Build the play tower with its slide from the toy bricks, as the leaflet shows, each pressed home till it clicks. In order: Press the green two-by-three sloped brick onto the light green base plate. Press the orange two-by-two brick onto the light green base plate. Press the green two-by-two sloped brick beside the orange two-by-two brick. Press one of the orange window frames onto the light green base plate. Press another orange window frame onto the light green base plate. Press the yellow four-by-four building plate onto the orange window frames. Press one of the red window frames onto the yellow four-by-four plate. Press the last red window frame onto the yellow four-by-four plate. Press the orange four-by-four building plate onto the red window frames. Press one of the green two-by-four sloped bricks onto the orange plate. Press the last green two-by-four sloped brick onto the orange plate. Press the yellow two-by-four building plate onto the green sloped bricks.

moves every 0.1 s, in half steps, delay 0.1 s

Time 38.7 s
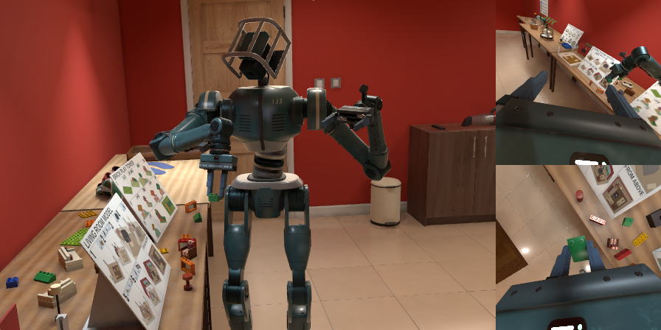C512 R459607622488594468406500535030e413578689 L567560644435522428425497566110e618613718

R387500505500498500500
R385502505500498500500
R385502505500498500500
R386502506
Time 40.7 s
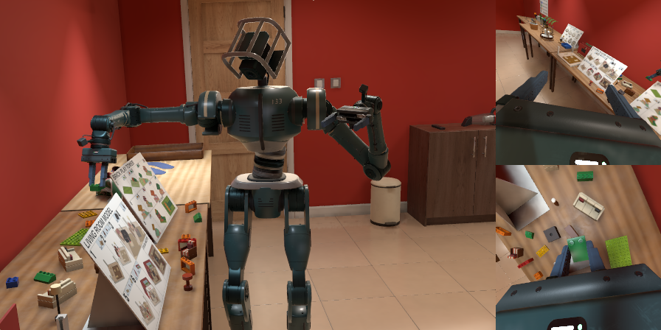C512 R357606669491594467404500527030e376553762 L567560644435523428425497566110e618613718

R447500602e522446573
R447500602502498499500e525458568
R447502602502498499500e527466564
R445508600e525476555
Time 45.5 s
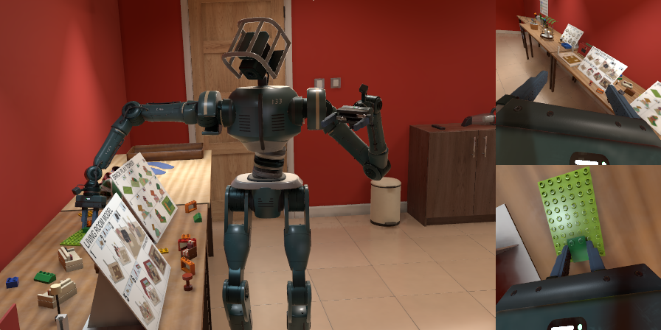C512 R332662713490593465403499523030e376557765 L567560644435523428425497566110e618613718

hold
R500500500500500500500
R500500500
hold
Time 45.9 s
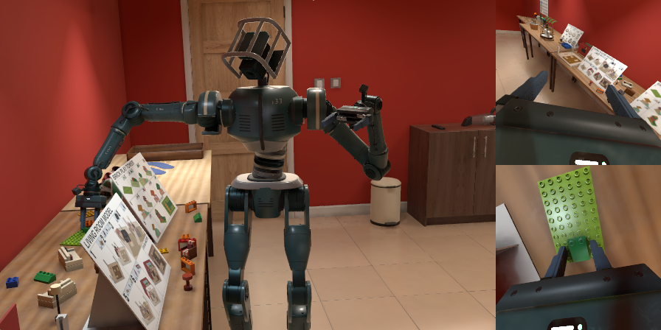C512 R332662713490593466403498523043e376557765 L567560644435523428425497566110e618613718

hold
hold
hold
R501502502
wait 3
R502484499500500500514e502496514
R499468493e504492520
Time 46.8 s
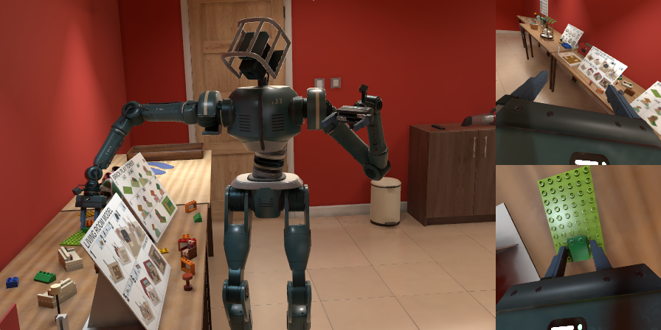C512 R332662713490593466403498523043e376557765 L567560644435523428425497566110e618613718

R500458472
R499458446502500499500
R499462418
R495466400503500500500
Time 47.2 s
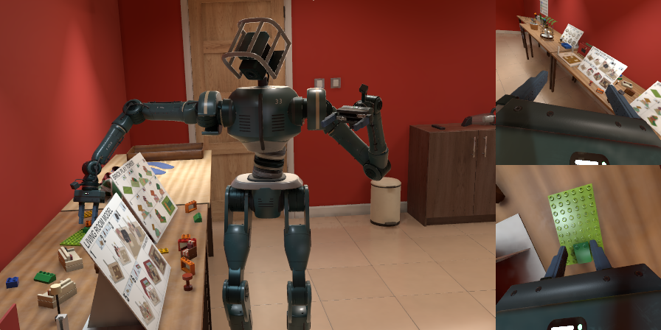C512 R333653705491594466403499523046e377557766 L567560644435523428425497566110e618613718

R497470393503500500500
R499470392503500500500
R504470392503502500500
R511470395501506502500
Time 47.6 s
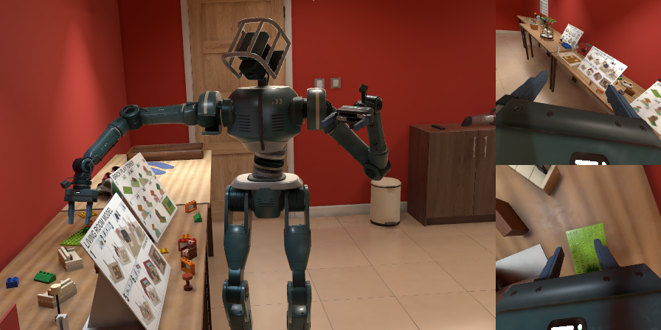C512 R332648686491594468403499523057e376561756 L567560644435523428425497566110e618613718

R524472397501510502500
R535474398500514500500
R550476404500518500500e507506437
R562480412500522500500
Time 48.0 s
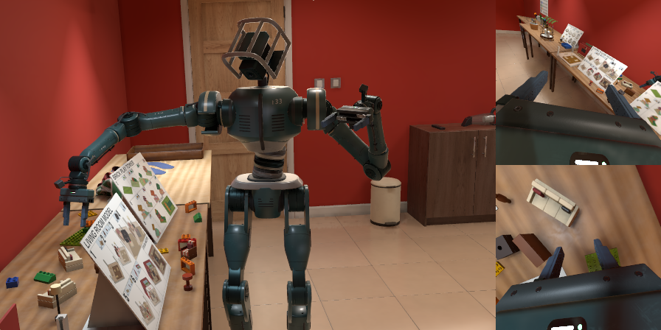C512 R337642664490595469404499529057e376566743 L567560644435523428425497566110e618613718

R575484422500524500500
R584490435499528498500
R593492446499530498500
R599494457497530500500
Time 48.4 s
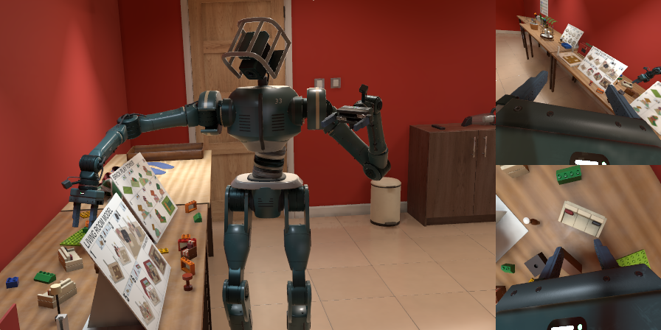C512 R354638646485595472412500548057e379567731 L567560644435523428425497566110e618613719

R605498470497530503500
R607502482497530503500
R608504496496528501500
R607506510496526501500e506500482
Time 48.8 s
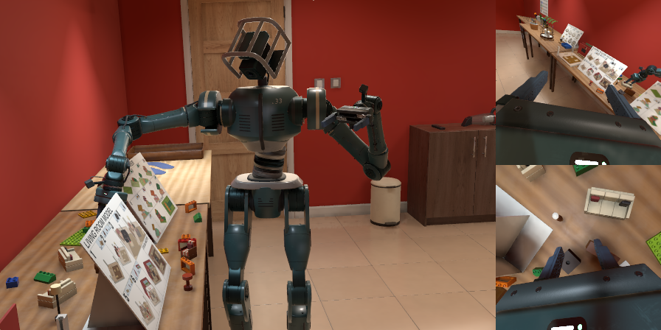C512 R376638641478594474424500565057e381568726 L567560644435523428425497566110e618613719

R606510521497526503500e507502481
R602512529497526503500e509504477
R601516541498528501500e512512474
R596518550500530500500
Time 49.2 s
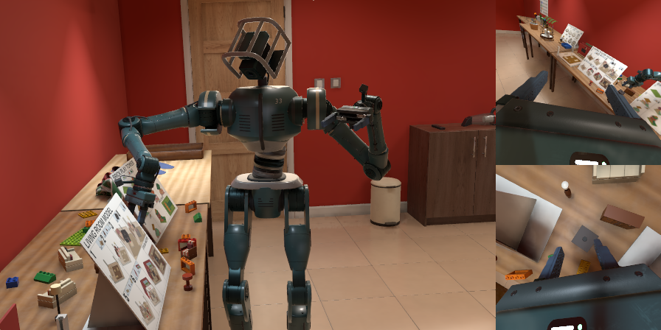C512 R395640644472593476435501576057e382568722 L567560644435523428425497566110e618613718

R591520562502532499500
R586520572502534499500
R578522578502536496500
R575524584503538495500
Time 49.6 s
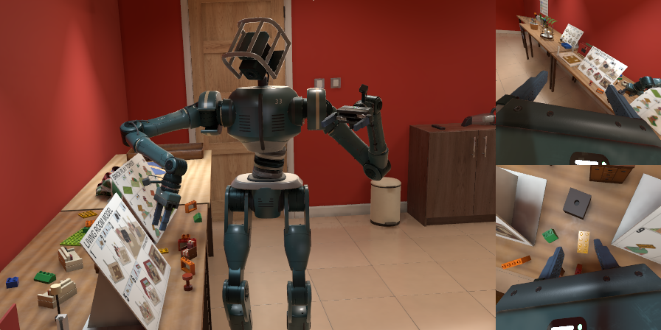C512 R417644659467593483457501590057e385573718 L567560644435523428425497566110e618613718

R567524584503536495500
R561522579503534495500e511524491
R550524570502530493500e511520494
R539526556501524494500e509518495
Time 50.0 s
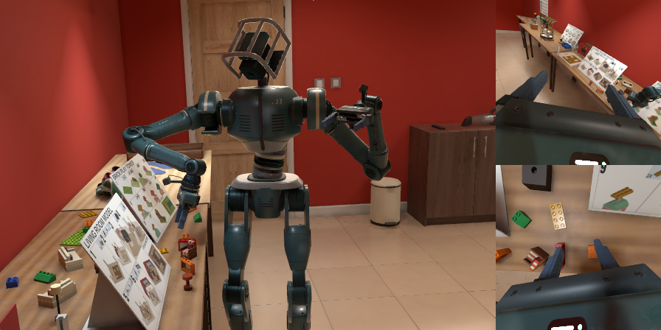C512 R429649674468594492478500597057e387577716 L567560644435523428425497566110e618613718

R522526536500516497500
R507524518502508499500
R499516506
hold
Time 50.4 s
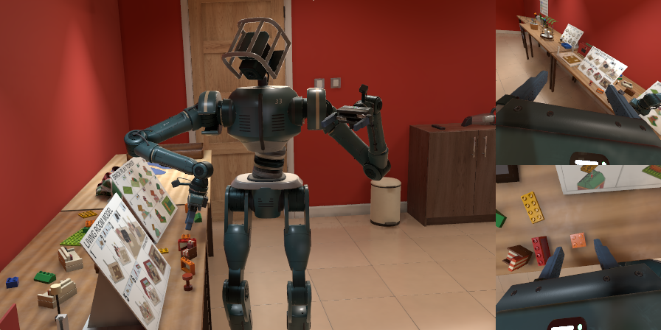C512 R434654682469595496490501600057e388581716 L567560644435523428425497566110e618613718

hold
hold
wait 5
R499498498
hold
